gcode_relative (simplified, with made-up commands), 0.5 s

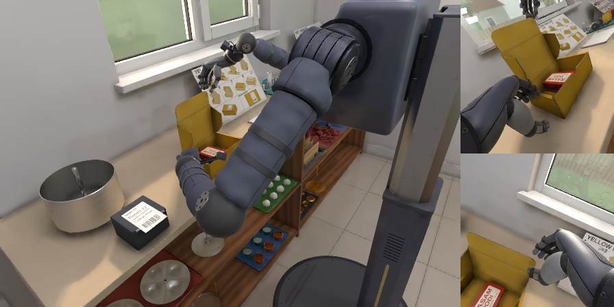R 635 -47 1054, 15 35 -92, 98 6 18, 25, tips 15 26 124, 21 67 125, 4 67 125, -13 67 121, -27 69 109. L 513 166 847, 25 -41 -88, -75 50 -44, 54, tips 15 -13 124, 21 -82 125, 4 -80 125, -13 -81 122, -28 -83 109. Base. Camera -154 756 1433, 56 -64 -52, -78 -62 -8

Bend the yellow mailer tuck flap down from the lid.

T1 G91 G1 X-5.7 Y55.5 Z23.1 A-16.3 B-8.3 C-1.3 S25.7
T2 G91 G1 X0.0 Y0.0 Z0.0 A0.0 B0.0 C0.0 S38.5
T2 M100 (index) -0.2 2.6 -0.5
